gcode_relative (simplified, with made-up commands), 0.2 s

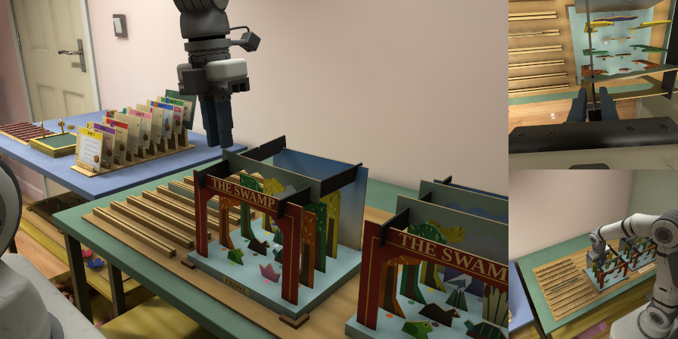R 455 88 220, 1 -11 -99, 5 -99 11, 19. Base. Camera 21 -421 411, 67 66 -34, 70 -71 -1

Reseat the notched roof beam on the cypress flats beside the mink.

G91 G1 X0.0 Y0.0 Z0.0 A-0.1 B0.0 C-0.8 S18.5
